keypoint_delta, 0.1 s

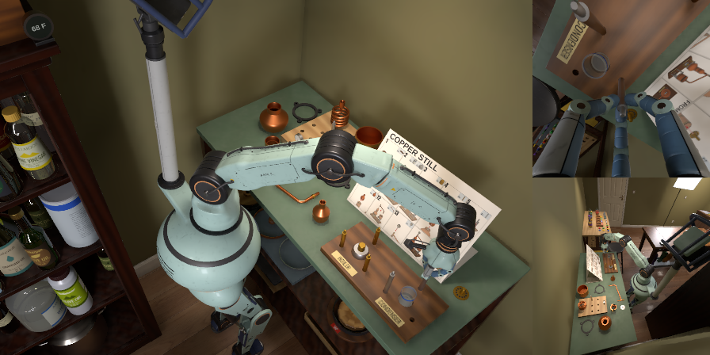R 474 1171 662, -1 100 1, 70 0 71, 8, tips 0 -12 146, 12 7 146, -9 5 146. Base. Camera 2157, 0 75 66, 100 0 0

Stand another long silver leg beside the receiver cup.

R500505500505500506494500494t500513493i482489488m518490488 B500500500
